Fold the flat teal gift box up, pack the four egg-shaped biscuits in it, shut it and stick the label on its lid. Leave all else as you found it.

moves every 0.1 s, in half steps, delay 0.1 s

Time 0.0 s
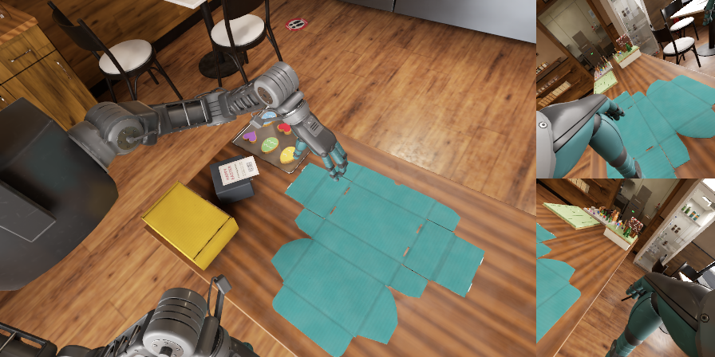C555 R470663256500600500578500438096t515488623i521606624m504606625r487607622e376664253 L504657363499600500422499562096t515512623i521394624m504394625r487393622e435663430

hold
R500494500 L500494500
R500480500e500482500 L500480500e500482500
R500464500e500464500 L500464500e500464500
R501456502e500454500 L502456499e498456501
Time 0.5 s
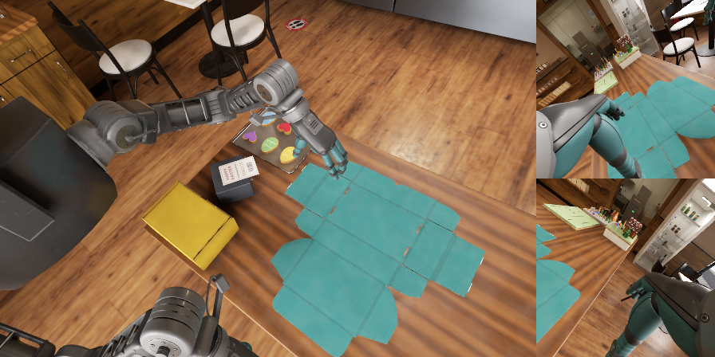C555 R470659256500600500578500438096t515488623i521606624m504606625r487607622e376660253 L504653363499600500422500562096t515512623i521394624m504394625r487393622e436659430

R500462500e498458501 L500462500e497458499
R500472500e498470501 L500472500e497470499
hold
hold
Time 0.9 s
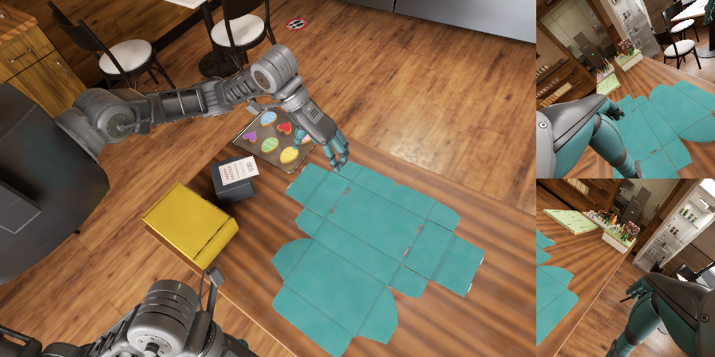C555 R470653256500600500578500438096t515488623i521606624m504606625r487607622e376654254 L505647363499600500422500562096t515512623i521394624m504394625r487393622e435652429

hold
hold
hold
B500501500
B500507500
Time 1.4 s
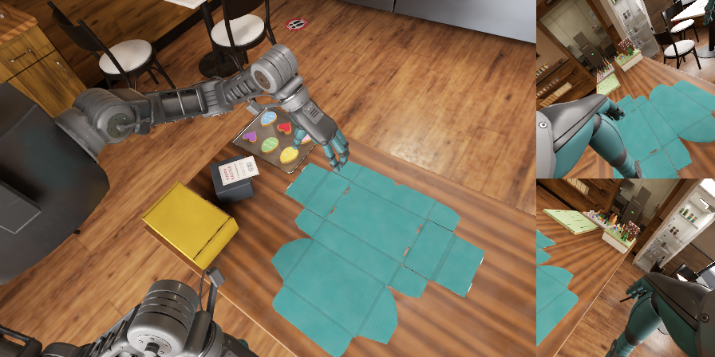C555 R470653256500600500578500438096t515488623i521606624m504606625r487607622e376654254 L504647363499600500422499562096t515512623i521394624m504394625r487393622e436652430

B500517499
B500528499
B500538498
B500547498
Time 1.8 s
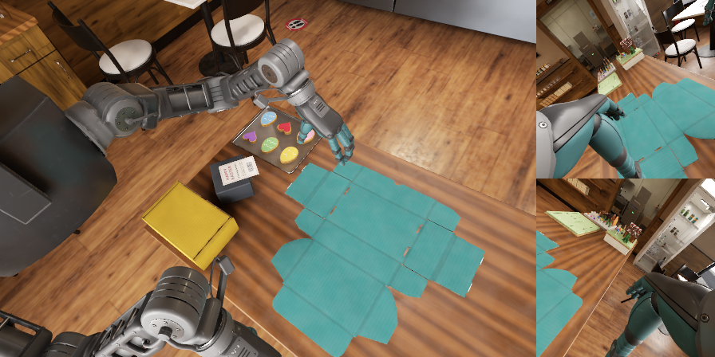C555 R476653264500600500578500437096t515488623i521606624m504606625r487607622e383654262 L511647370499600500422500562096t515512623i521394624m504394625r487393622e442652437

B500554498
B500561498
B499566497
B499569497
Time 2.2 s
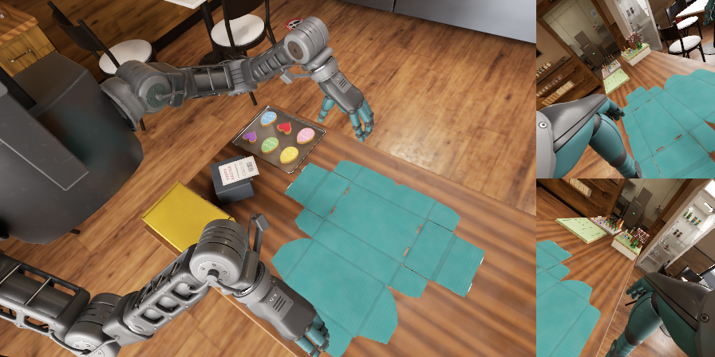C555 R491653283500600500578500437096t515488623i521606624m504606625r487607622e397654281 L527647389499600500422500563096t515512623i521394624m504394625r487393622e458652456

B499569497
B499569497
B499567497
B499563497
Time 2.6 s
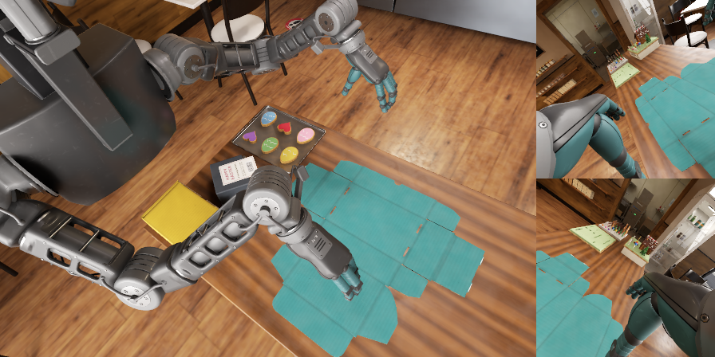C555 R509653305500600500577500436096t515488623i521606624m504606625r487607622e415654304 L545647410499600500423499564096t515512623i521394624m504394625r487393622e477652478

B499558497
B499551498
B499542498
B499533499
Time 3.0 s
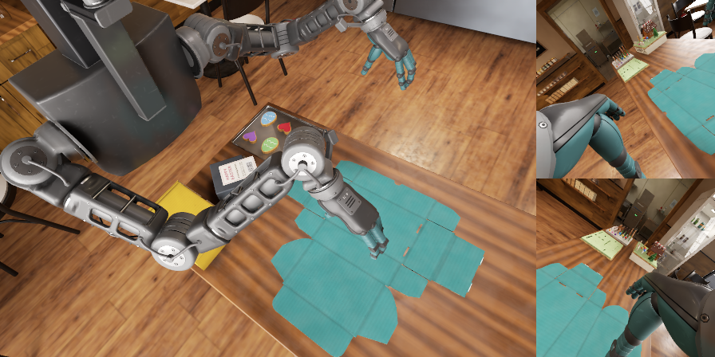C555 R522653321500600500577500436096t515488623i521606624m504606625r487607622e428654321 L559647427499600500423499564096t515512623i521394624m504394625r487393622e492652495

B500523499
B500512499
hold
hold
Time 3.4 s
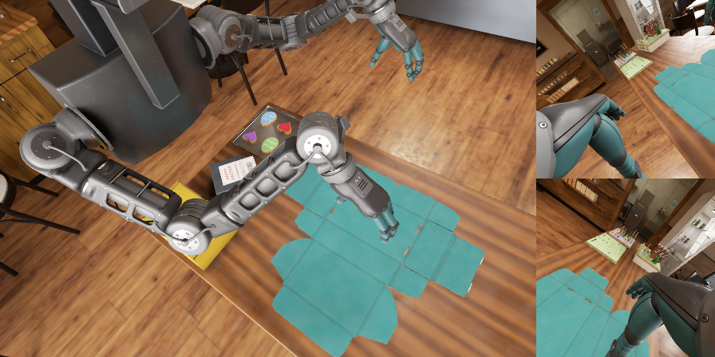C555 R526653326500600500576500435096t515488623i521606624m504606625r487607622e432654326 L563647431499600500423500564096t515512623i521394624m504394625r487393622e496652500

hold
hold
hold
hold
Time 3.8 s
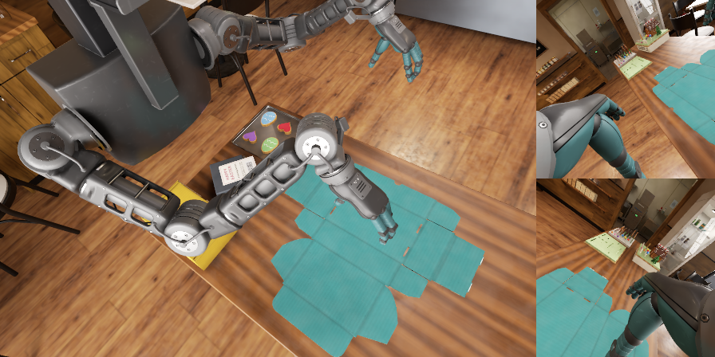C555 R526653325500600500576500435096t515488623i521606624m504606625r487607622e431654325 L563647431499600500423500564096t515512623i521394624m504394625r487393622e496652499

hold
hold
hold
Re499492485
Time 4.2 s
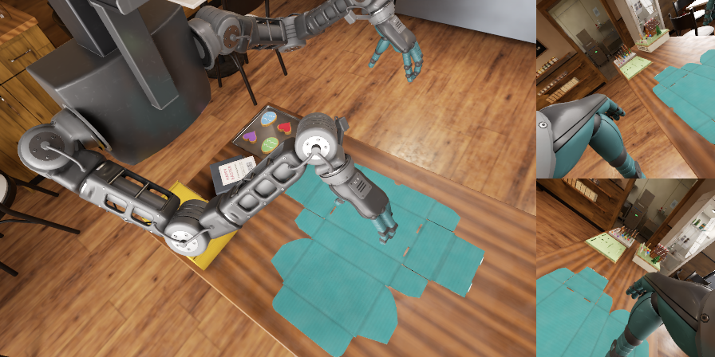C555 R526653326500600500576500435096t515488623i521606624m504606625r487607622e431654325 L563647431499600500423500564096t515512623i521394624m504394625r487393622e496652500

Re496478459
R499498498e492464440
Re491458439
R500498500e491452441
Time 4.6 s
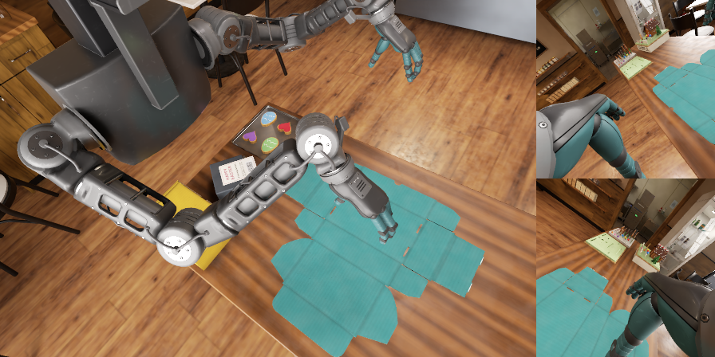C555 R525653326500600499576500435096t515488623i521606624m504606625r487607622e430648315 L563647431499600500423500564096t515512623i521394624m504394625r487393622e496652500

Re493446445
Re493442449
Re494456464
hold
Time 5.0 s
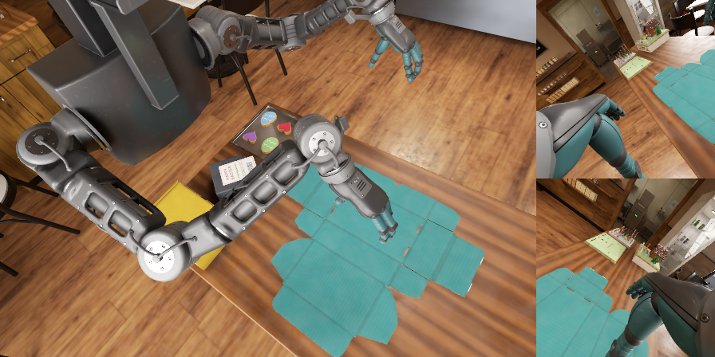C555 R526653325500600499576499435096t515488623i521606624m504606625r487607622e429637305 L563647431499600500423500564096t515512623i521394624m504394625r487393622e496652500

hold
hold
hold
R484530520499500498500 L517516464495500496500
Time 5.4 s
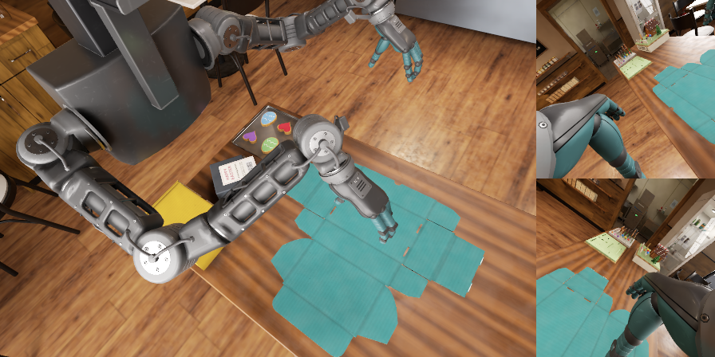C555 R526653325500600500576500435096t515488623i521606624m504606625r487607622e428637305 L563647431499600500423499564096t515512623i521394624m504394625r487393622e496652500

R467560539497500495500 L531532428492500490500
R458576548495500496500 L536540412492500489500
R460572547495500496500e471544497 L538538411491500487500
R462572548495500496500e472542499 L540538410489500488500
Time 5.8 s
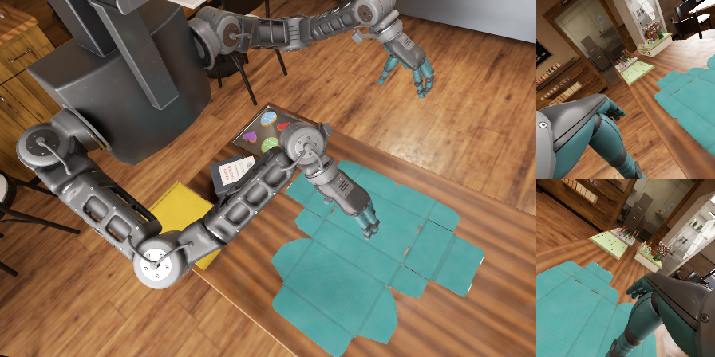C555 R518666334503600497576495436096t515488623i521606624m504606625r487607622e423646305 L570655414506600495424508564096t515512623i521394624m504394625r487393622e500652495

R461572546495500496500e471542502 L540538410489500488500
R460574547495500496500e473544505 L537538409489500488500e521530443
R460574547497498495500e474542507 L537536409488500486500e517536436
R460574547497498495500e474540510 L539538408489500488500e514536431
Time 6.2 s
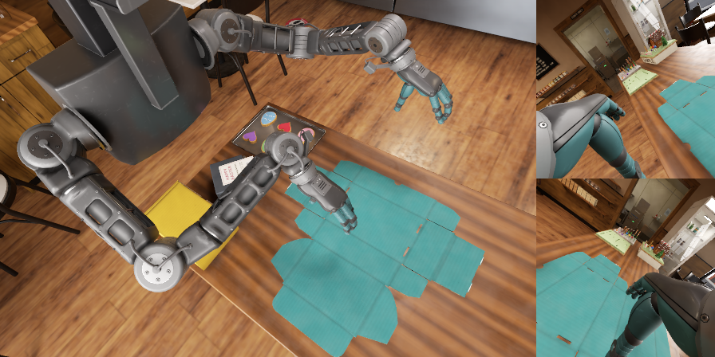C555 R510682344508600494576490436096t515488623i521606624m504606625r487607622e418655306 L578663395514598487425519563096t515512623i521394624m504394625r487393622e505657484

R460574544495500496500e475538513 L540538410491500487500
R464576543494500494500e479536516 L540538410491500487500
R470574537497500495500e481532515 L540540410491498487500
R482546521498500496500 L540538410489498488500
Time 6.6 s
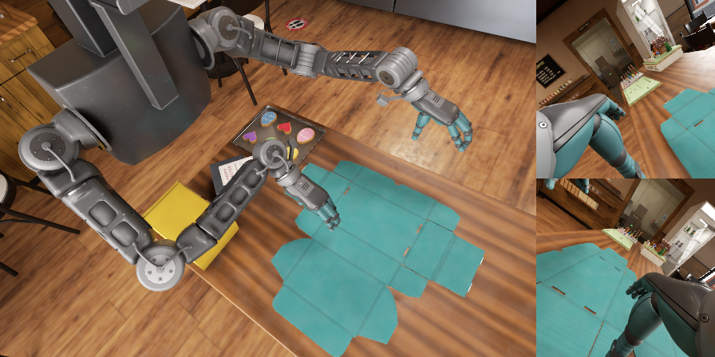C555 R503697353512599490576485437096t515488623i521606624m504606625r487607622e413663309 L586671376523596481427529561096t515512623i521394624m504394625r487393622e507663469

R493518508 L540538410489500488500
L540538410490500485500
L540540410490500485500
L538542411489500488500
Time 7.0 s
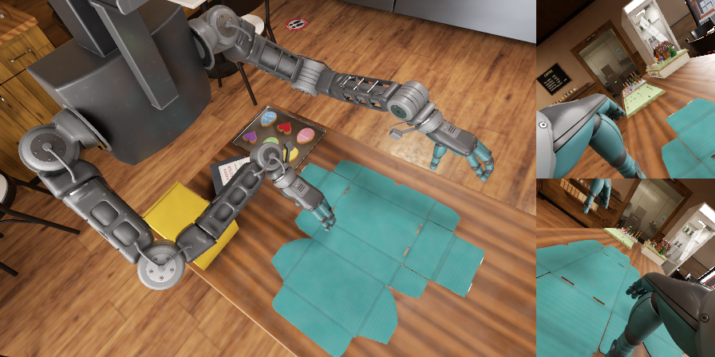C555 R502700354512599490576484437096t515488623i521606624m504606625r487607622e412664309 L595678357531591474430540559096t515512623i521394624m504394625r487393622e508666453

L538542411491500487500
L538542411491500487500
L539544413491500487500
L538550415489498488500
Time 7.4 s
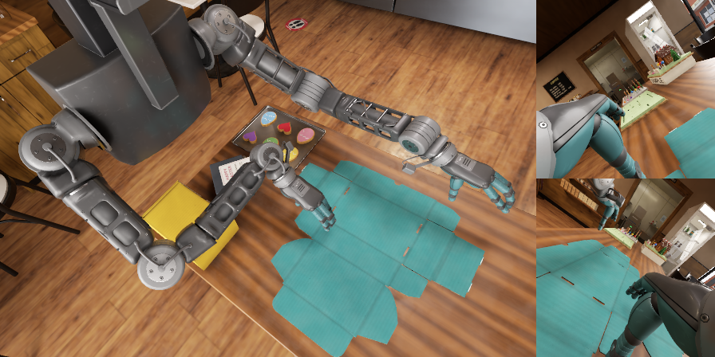C555 R502700354512599490576484437096t515488623i521606624m504606625r487607622e412664309 L603687339538587468434550556096t515512623i521394624m504394625r487393622e508665434

L534550420492498489500
L518534449494500494500
L506512481
R501500502 L503504501499500498500
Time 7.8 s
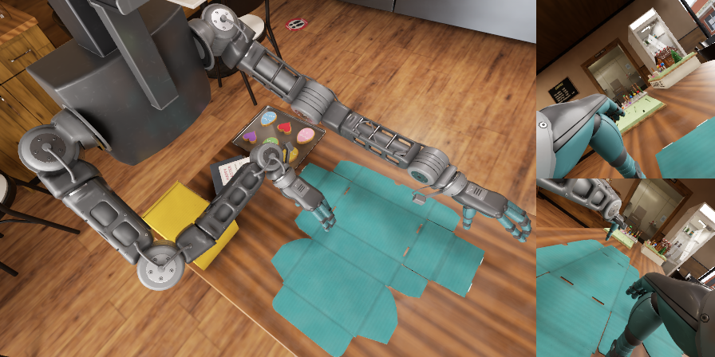C555 R502700354512599490576484437096t515488623i521606624m504606625r487607622e412664309 L607694328542583464436556553096t515512623i521394624m504394625r487393622e508659421

hold
hold
hold
hold
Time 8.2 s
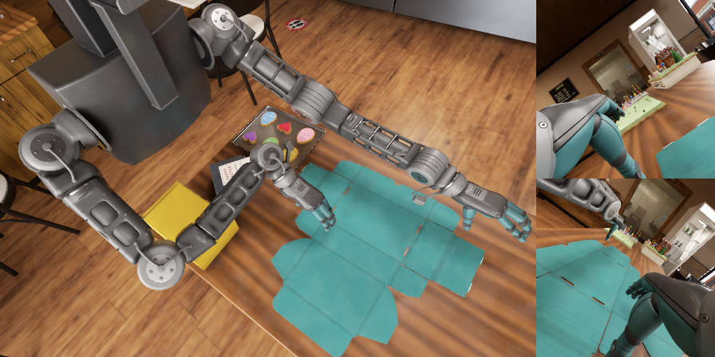C555 R502700354512599490576484437096t515488623i521606624m504606625r487607622e412664309 L608694328543583464437556553096t515512623i521394624m504394625r487393622e507659421

R501518502 L498518501
R503532501 L496536497
R503534501 L494538497
R505526502 L492526498
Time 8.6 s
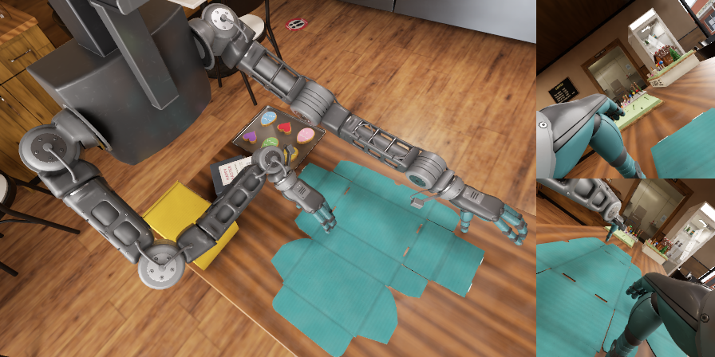C555 R502704354512599490576484437096t515488623i521606624m504606625r487607622e411665310 L607699327543583464437556553096t515512623i521394624m504394625r487393622e507659419

R514514501 L490514499
R516504500 L488508502
R508502486 L493508513
R499502469 L504508528
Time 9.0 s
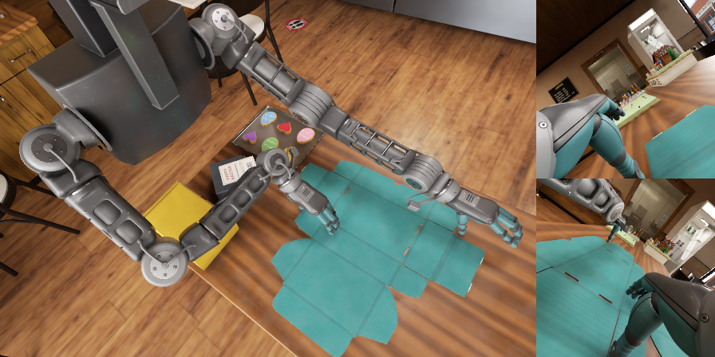C555 R505706354512599490576484437096t515486622i521606624m504606625r487607622e412665311 L605700328543583464437556553096t515509624i521394624m504394625r487393622e505662420

R495502446t501503501 L511506549t501504499
R495500432e472486458 L510506568t499505498
R494500426e469482456 L502506579
R494500426t499504501e468484458 L492506577t498505498
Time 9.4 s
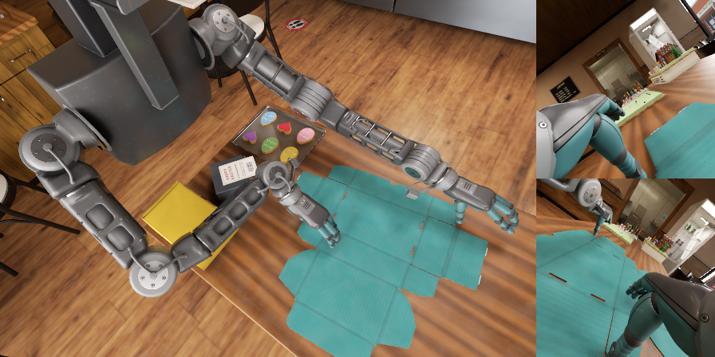C555 R504706341512599490576485437096t515486622i521606624m504606625r487607622e407663303 L607700340543583464436556553096t516510624i521394624m504394625r487393622e506665432

R496502427 L484506575t499505498
R499502428t500504501 L477506574t499505498
R502500428 L470506574t500506498
R505500431 L463506570
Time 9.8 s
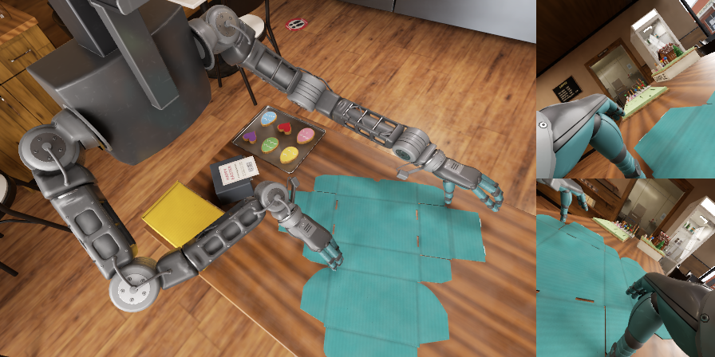C555 R504706325512599490576485437096t515488623i521606624m504606625r487607622e401660297 L603700355543583464436556553096t515511623i521394624m504394625r487393622e503671449

R507502434t501503501 L457506567
R511502437e489482481 L452506563t500506498
R513500440 L448508558
R516500441 L443508554
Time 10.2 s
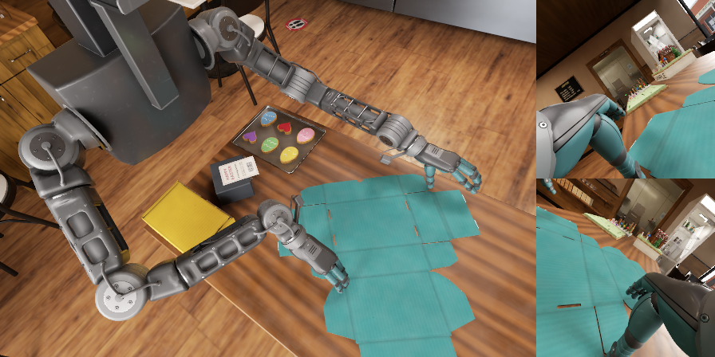C555 R506706312512599490576485437096t515489623i521606624m504606625r487607622e398657293 L595700367543583464436556553096t515512623i521394624m504394625r487393622e496675464

R518502445 L439508551
R520500446 L436508549
R522500449t501501500 L433508544t501506498
R524500453 L431508540
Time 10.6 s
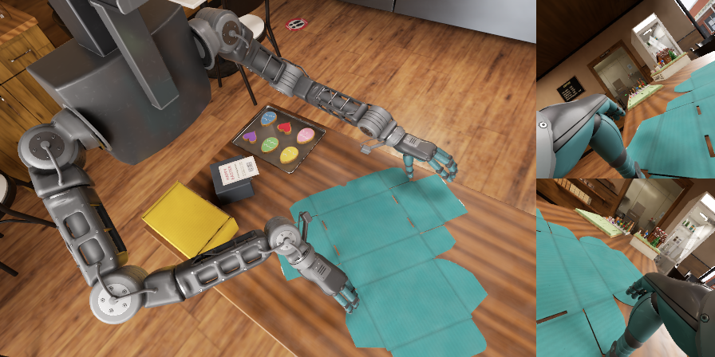C555 R511706300512599490576485437096t515490623i521606624m504606625r487607622e398655291 L582700377543583464436556553096t514512623i521394624m504394625r487393622e486678475

R525500459t501501500e515488499 L428508535
R527502462e519486501 L426508531
R530500463t501502500 L426508527
R529500466t501502500 L425508525t502506498
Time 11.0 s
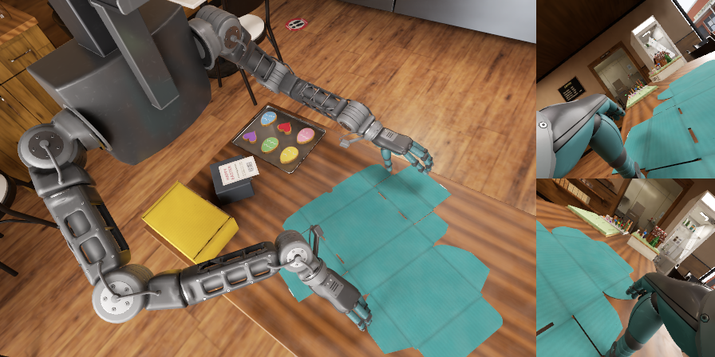C555 R517706291511599490576485437096t516490623i521606624m504606625r487607622e402652292 L568700384543583464436556553096t514512623i521394624m504394625r487393622e474679484

R529500470 L423508522
R529500473 L422508520
R530500479t500501501 L422508515t503507498
R529500482 L423508513e430502518
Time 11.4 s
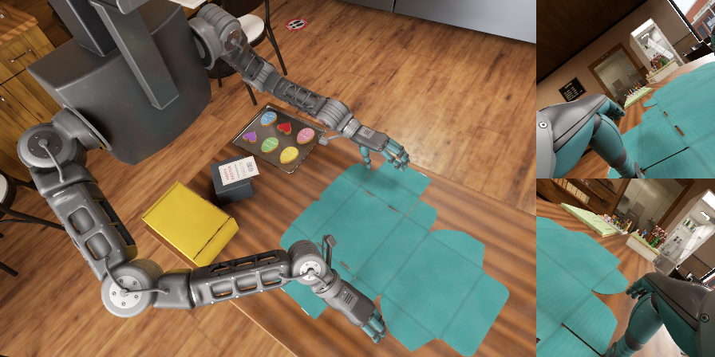C555 R523706286512599490576485437096t516491623i521606624m504606625r487607622e408651294 L553700388543583464436556553096t514512623i521394624m504394625r487393622e460681489

R523500488t500498500 L435508510e441500514
R515502494 L452508508e454500507
R506502499t501498499 L472508504t503506498e471502502
R501500497 Le487500500
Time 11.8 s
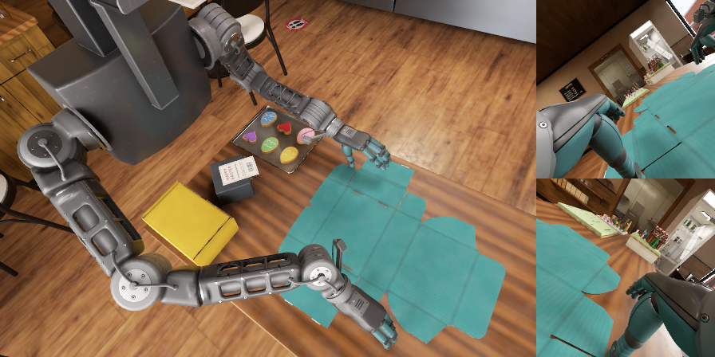C555 R527706284512599490576485437096t515490623i521606624m504606625r487607622e411650296 L544700389543583464436556553096t514513623i521394624m504394625r487393622e452681491

R500490496t501501500 L494498506
R500480491 L491488509500500500500t504506498
R500468491t500499500 L494472510t502503499
R501464490t499498500 L498462508t499497501
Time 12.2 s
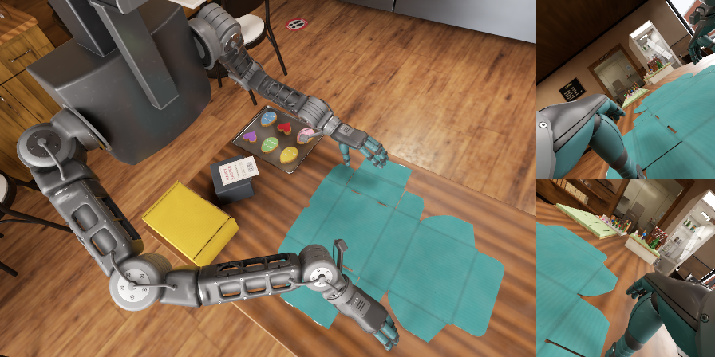C555 R527703283512599490576485437096t516490623i521606624m504606625r487607622e411648295 L542697391543583464436556553096t518518621i521394624m504394625r487393622e452679493

R503472494t499498500 L500472504t498495502
Lt498495502
hold
hold
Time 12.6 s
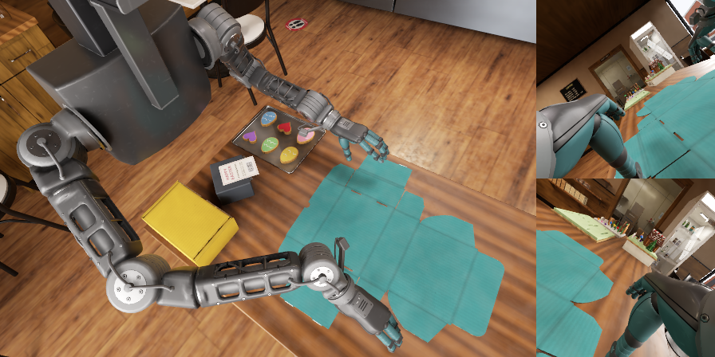C555 R527699282512599490576485437096t515488623i521606624m504606625r487607622e411647294 L542694392543583464436556553096t516512623i521394624m504394625r487393622e452678494

R487502530503484496500t500510501i500495501m500494500r500494500e477502483 L501502481505514504500
R475500559503470494500t500517501i500488501m500488500r500488500e455506472 L499504462509528509500
R470502574504462495500t500515501i500486501m500488500r500488500 L501502456513534511500
R471500575504460495500t500513500i500489500m500488500r500488500 L499502457513536511500
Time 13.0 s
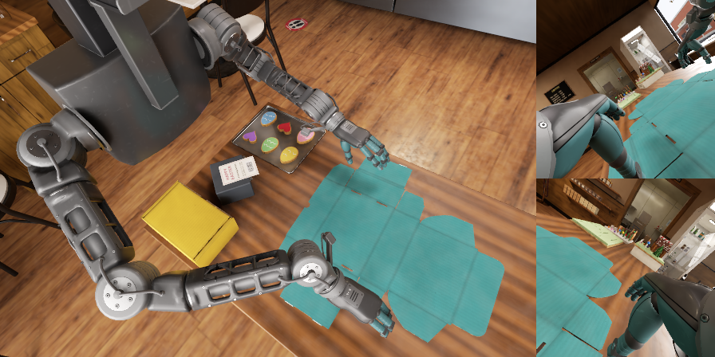C555 R523699292516599494585483451077t515503624i521594626m504596625r488596622e404648290 L542695385533587463443550566096t516512623i521394624m504394625r487393622e468672498

R469500572506460494500t500513500i500489500m500488500r500488500 L498502455512536509500
R469500572507462496500t500513500i500489500m500488500r500488500 L497502454512536509500
R469498572505462497500t500505500i500489500m500488500r500488500 L497504454514534508500
R470498571505462497500t500503500i500494500m500490500r500494500e475490484 L499502457515534507500
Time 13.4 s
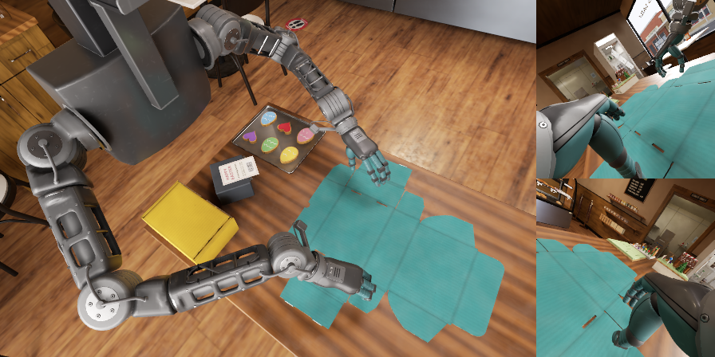C555 R517699308519598503595482476049t515516624i521580626m504581625r488581622e396649287 L541695376518592465459539583096t516512623i521394624m504394625r487393622e492658498

R470500571508462498500t500502500i500495500m500495500r500495500 L499502457515536507500
R470500571508462498500i500496500m500497500r500496500 L499502457515536506500
R471500573508460498500i500498500r500497500 L498502455515534506500
R470498571508460498500t501511498i500493499m500495499 L496502455515534506500
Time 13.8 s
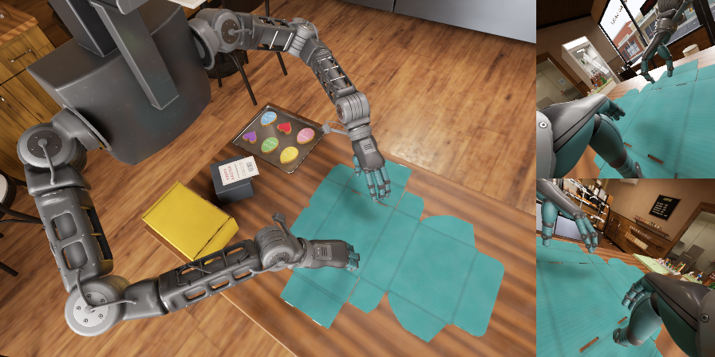C555 R511699323519597513598481503042t515518624i521575626m504575625r488575622e393647284 L540696368506596473480528594096t516512623i521394624m504394625r487393622e505652489

R472498570506462499500t500504500i500497500m500499500 L495502453515536503500
R472500570507462501500t500499500i500501500m500501500 L497504454516536500500
R471500573507462501500e511484496 L497504454516534500500
R473500572507462501500m500501500 L496504455515534499500
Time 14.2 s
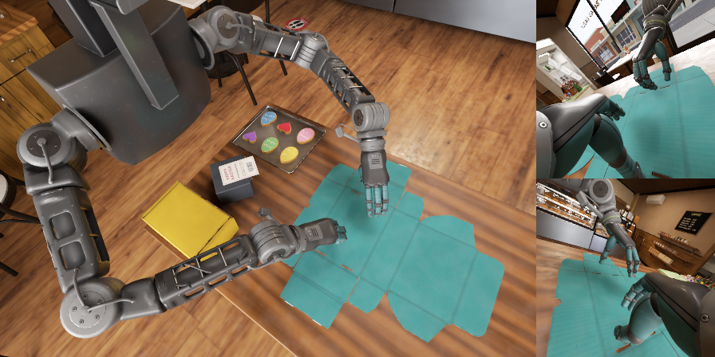C555 R505699339514596522594480529038t515521624i521573625m504574625r488575622e393645283 L539697358499599484505516599096t516512623i521394624m504394625r487393622e511655473

R473500572507462501500 L496504455515536499500
R471502573508460502500 L496506455516534496500
R471504573508460502500 L496508455516534496500
R473506572508462502500 L497512456515534494500
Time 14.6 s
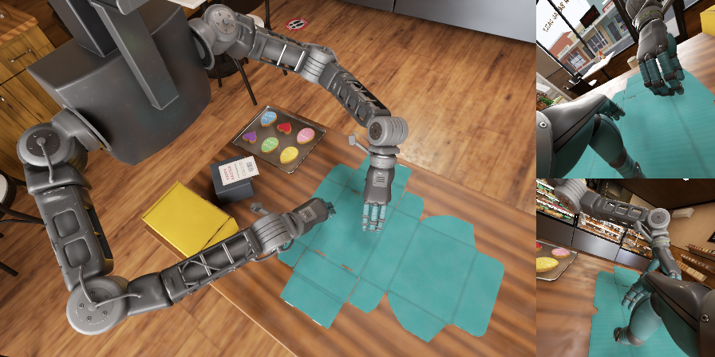C555 R499699354506595530582478553040t515520624i521574625m504574625r488575622e397646285 L538699349499600495531505595096t516512623i521394624m504394625r487393622e515656456

R475510571506462503500 L497518461515534494500
R477514567505464502500 L495522466514532492500
R485510543504476500500 L497514479509520495500
hold
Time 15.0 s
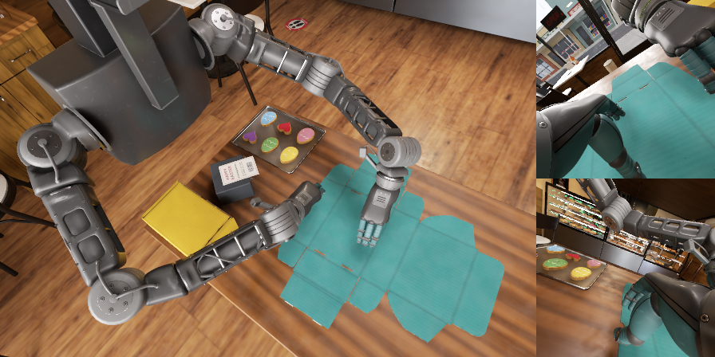C555 R494701367497594534568477570040t515520624i521574625m504574625r488575622e402650290 L538702342503600504550495586096t516512623i521394624m504394625r487393622e516655441

hold
L498500501500500500500
hold
L500500500
hold
R501502497
hold
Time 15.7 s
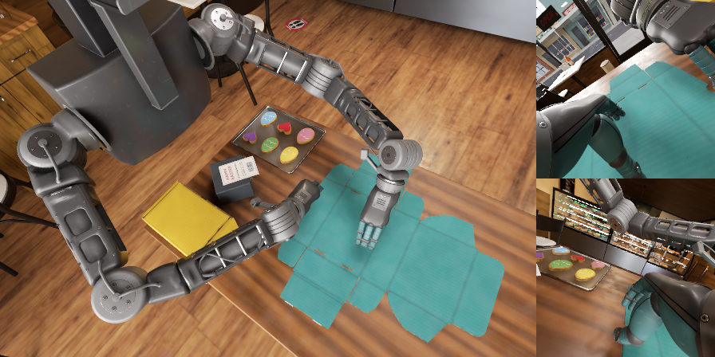C555 R494701367497594535567477570040t515520624i521574625m504574625r488575622e402651290 L538702343503600505550495586096t516512623i521394624m504394625r487393622e516654441

hold
hold
L500516500
L498530501
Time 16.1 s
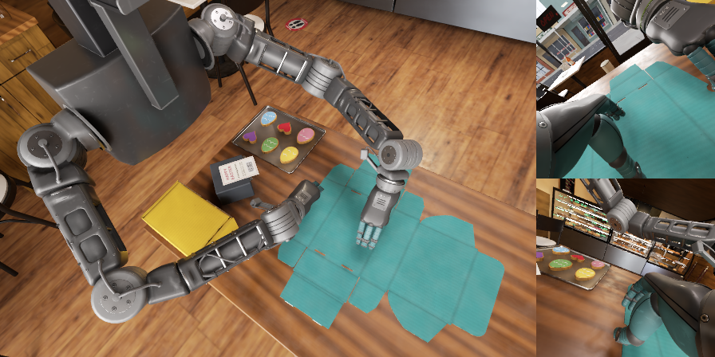C555 R494702367497594535567477570040t515520624i521574625m504574625r488575622e402651290 L538703342503600505550495586096t516512623i521394624m504394625r487393622e516655441

L496534505
L497526506
L500526509
L497534511
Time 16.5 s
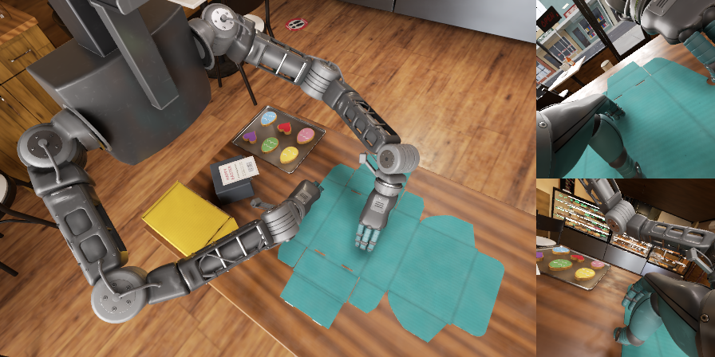C555 R494701367497594535567476570040t515520624i521574625m504574625r488575622e402651290 L538707343502600502551497586096t516512623i521394624m505393624r487393622e515657442

hold
L493530508
Lm498503503
hold
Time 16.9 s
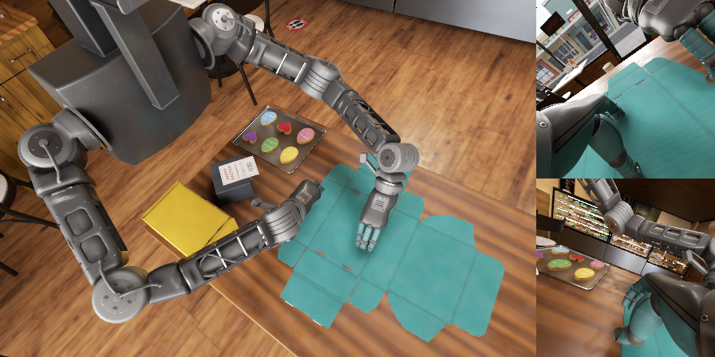C555 R494702367497594535567476570040t515520624i521574625m504574625r488575622e402651290 L538707343502600500550499586096t516512623i521394624m505392623r487393622e515657443

Lm498503504
R496504500 Lm498503504
R497518499 Lm497504504
R499534498e504506507
R502534499e507506508
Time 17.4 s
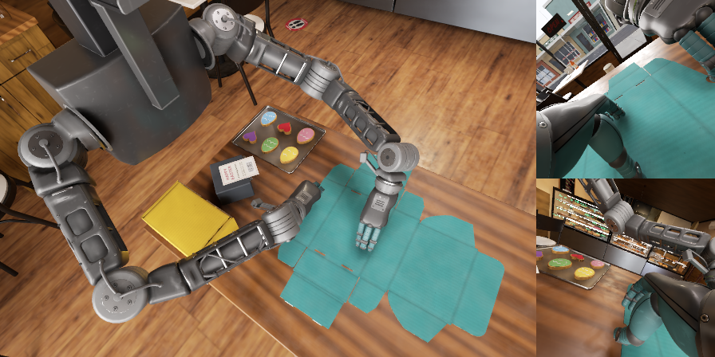C555 R494704367497594534567476570040t515520624i521574625m504574625r488575622e402652291 L538707343501600499551500586096t516512623i521394624m505393625r487393622e515657444

R503524496e504508507
R507516492498500501500 Lm497504503
R511514492t496500501
R515512490t492499501
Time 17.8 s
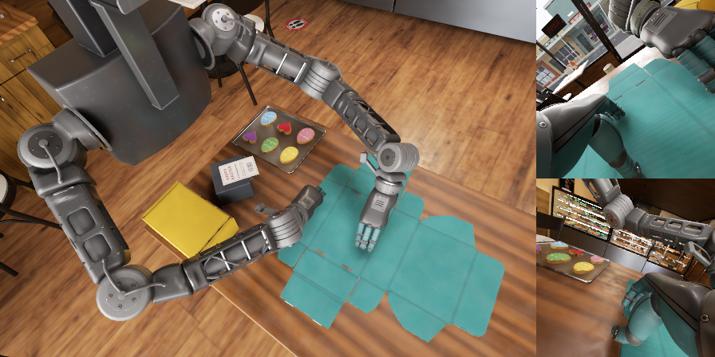C555 R496707365496594534568478570039t522521624i521574625m504574625r488575622e404652292 L537707343501600499551500586096t516512623i521394624m504394625r487393622e515657444

R514512488t490498501
R507510492t488496500
R502510495498500496500t486496500
R496508497491500484500t484495500
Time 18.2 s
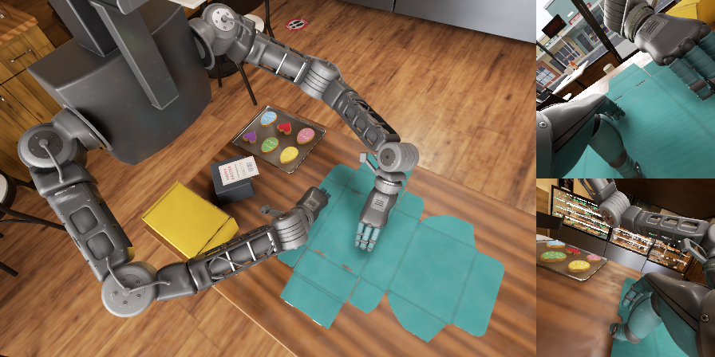C555 R498707364496594534568478570037t524522624i521574625m504574625r488575622e405652293 L537707343501600499551501586096t516512623i521394624m504393625r487393622e515657444

R493506499482500471500t482495500
R491504500477500467500t480495500
R493502499476500465500t479495499
R494502497478500464500t479495499 Lm498504502
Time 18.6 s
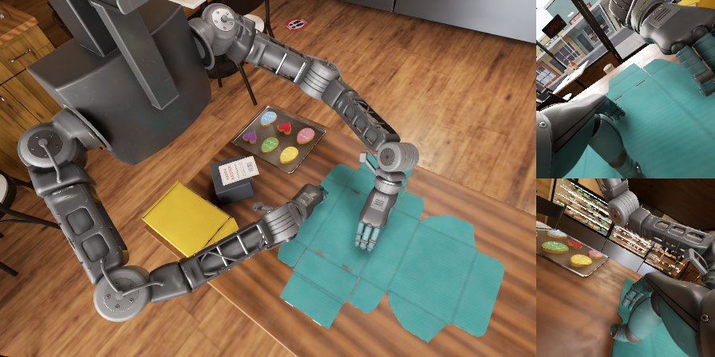C555 R497706365512597523564475573038t521521624i521574625m504574625r488575622e401650289 L537707343501600499551501586096t516512623i521394624m503393625r487393622e515657444

R494500497478498464500t480494498
R494498497478498464500 Lm501508502
R496496497478498464500 Lm501509503
R497492495479500466500t484494498 Lm503510503
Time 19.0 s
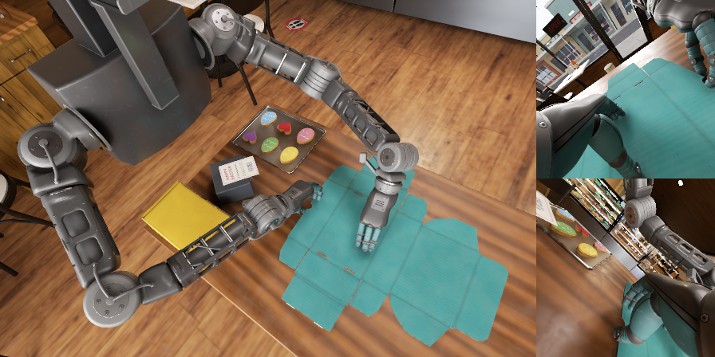C555 R496706366535593509557471577039t514520624i521574625m504574625r488575622e395653289 L538707343502600499550500587096t516512623i521394624m498389624r487393622e515658444

R499488494481500469500 Lm504512503
R502484492488498479500 Lm505513503
R508480489494498485500t487497499 Lm506514503
R510474485496496489500 Lm507515504
